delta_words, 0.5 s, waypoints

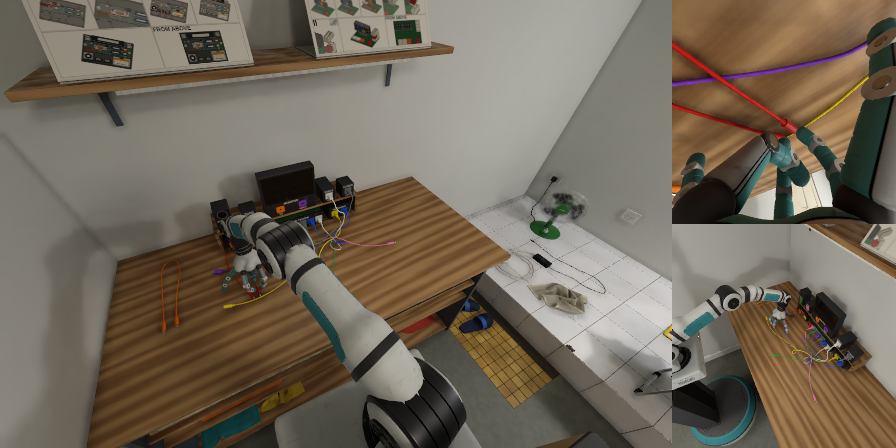R -300 839 568, 15 95 -28, 45 -32 -84, 35, tips 0 28 100, 111 -36 130, 14 20 147, -15 20 147, -110 -35 131. Base. Camera 866, 0 68 73, 100 0 0

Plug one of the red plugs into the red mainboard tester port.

R left 1 down 16 tipaway 0 open 1t500500499i501500499m500500500r500500500l498500498 B500500500
